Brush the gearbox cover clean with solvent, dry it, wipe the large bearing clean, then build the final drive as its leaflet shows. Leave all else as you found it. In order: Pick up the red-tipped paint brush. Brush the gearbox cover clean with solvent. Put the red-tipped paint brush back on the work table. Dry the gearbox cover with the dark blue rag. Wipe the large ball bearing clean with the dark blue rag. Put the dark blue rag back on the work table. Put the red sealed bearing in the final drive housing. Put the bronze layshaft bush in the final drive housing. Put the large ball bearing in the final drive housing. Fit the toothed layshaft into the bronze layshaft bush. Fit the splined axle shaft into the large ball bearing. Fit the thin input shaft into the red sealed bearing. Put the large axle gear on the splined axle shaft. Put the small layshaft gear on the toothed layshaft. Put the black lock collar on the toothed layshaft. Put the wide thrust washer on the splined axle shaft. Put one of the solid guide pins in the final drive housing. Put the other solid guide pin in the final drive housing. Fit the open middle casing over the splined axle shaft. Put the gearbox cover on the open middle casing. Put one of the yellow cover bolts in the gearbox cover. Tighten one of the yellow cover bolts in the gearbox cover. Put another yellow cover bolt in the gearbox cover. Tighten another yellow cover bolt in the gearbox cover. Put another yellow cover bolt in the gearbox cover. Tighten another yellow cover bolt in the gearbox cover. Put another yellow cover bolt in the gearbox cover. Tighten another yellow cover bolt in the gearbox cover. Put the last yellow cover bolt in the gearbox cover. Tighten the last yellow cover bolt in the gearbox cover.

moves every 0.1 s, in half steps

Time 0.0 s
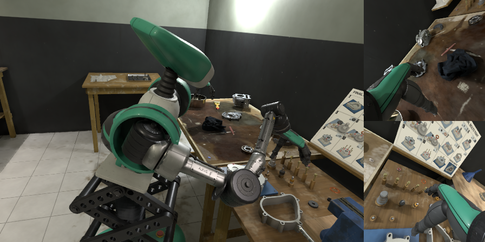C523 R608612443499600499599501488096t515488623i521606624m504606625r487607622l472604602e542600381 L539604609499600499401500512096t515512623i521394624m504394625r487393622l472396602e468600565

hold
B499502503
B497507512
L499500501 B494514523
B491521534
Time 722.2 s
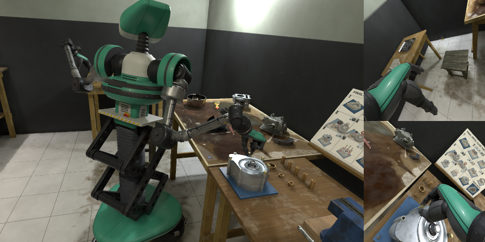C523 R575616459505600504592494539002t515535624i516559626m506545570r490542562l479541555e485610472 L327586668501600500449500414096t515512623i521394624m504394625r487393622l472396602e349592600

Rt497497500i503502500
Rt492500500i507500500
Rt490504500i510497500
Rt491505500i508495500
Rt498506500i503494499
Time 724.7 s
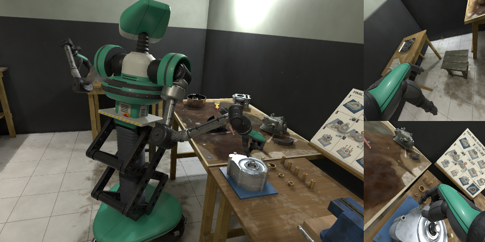C523 R575616458505600504592494539000t505537624i527556626m506545570r490542562l479541555e484610472 L327586668501600500449500414096t515512623i521394624m504394625r487393622l472396602e349592600

Rt506508499i495491498
Rt507508499i495492498
Rt507504500i497495499
Rt507504499
Rt508504499i498495498
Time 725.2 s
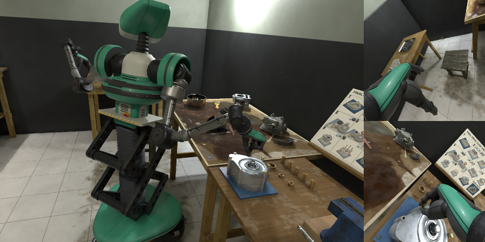C523 R575616459505600504592494539000t508540624i523554627m506545570r490542562l479541555e485610472 L327586668501600500449500414096t515512623i521394624m504394625r487393622l472396602e349592600

Rt508505498i497494497
Ri496494497
Rt508506498i496493497
hold
Rt507508497
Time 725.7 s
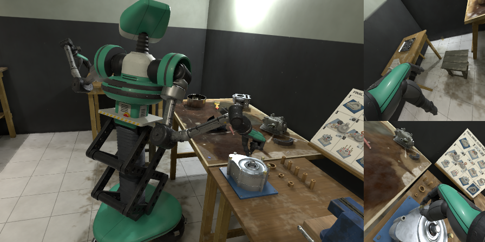C523 R575616459505600504592494539000t512537624i517557626m506545570r490542562l479541555e485610472 L327586668501600500449500414096t515512623i521394624m504394625r487393622l472396602e349592600

Ri500491497
Rt503498500i498501500
Rt503495500i499504500
Rt501496500
Rt496498499i504502499
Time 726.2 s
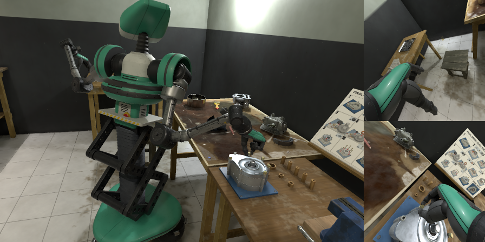C523 R575616458505600504592494539004t516533624i516560626m506545570r490542562l479541555e484610472 L327586668501600500449500414096t515512623i521394624m504394625r487393622l472396602e349592600

Rt491501500i508499500
Rt490504500i510496500
Rt493506500i507495500
Rt499507500i502494499
Rt505508499i497492498
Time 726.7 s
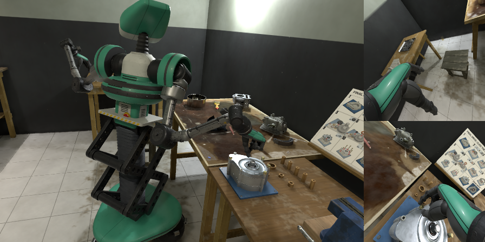C523 R575616458505600504592494539000t505538624i527555626m506545570r490542562l479541555e484610472 L327586668501600500449500414096t515512623i521394624m504394625r487393622l472396602e349592600

Rt507508499i495491498
Rt507504499i496494498
hold
Rt507504499i497495498
Rt507505499
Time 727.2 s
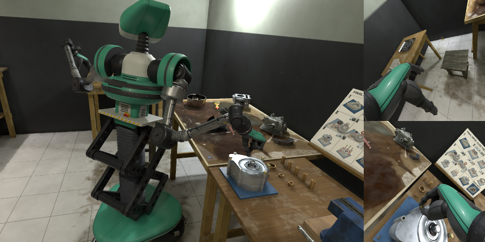C523 R575616459505600504592494539000t509539624i523554626m506545570r490542562l479541555e485610472 L327586668501600500449500414096t515512623i521394624m504394625r487393622l472396602e349592600

Rt508505498i497494497
Rt508506498i497493497
Ri497493497
Rt507507497i497492497
hold
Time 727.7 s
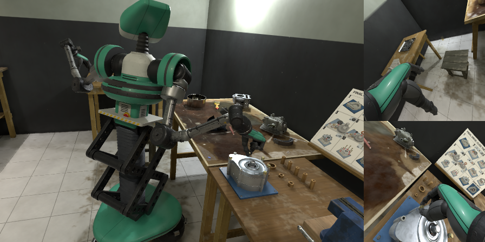C523 R575616459505600504592494539000t513537624i518557626m506545570r490542562l479541555e485610472 L327586668501600500449500414096t515512623i521394624m504394625r487393622l472396602e349592600

Rt503499500i498500500
Rt502496500i499503500
Rt502496500i500504500
Rt498497500i502503500
Rt493500500i506500500
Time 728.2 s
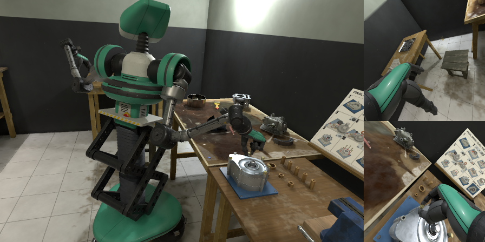C523 R575616458505600504592494539005t516533624i516560626m506545570r490542562l479541555e484610472 L327586668501600500449500414096t515512623i521394624m504394625r487393622l472396602e349592600

Rt490503500i509497500
Rt491505500i509495500
Rt496506499i504494499
Rt503508499i499493498
Rt507509499i496491498
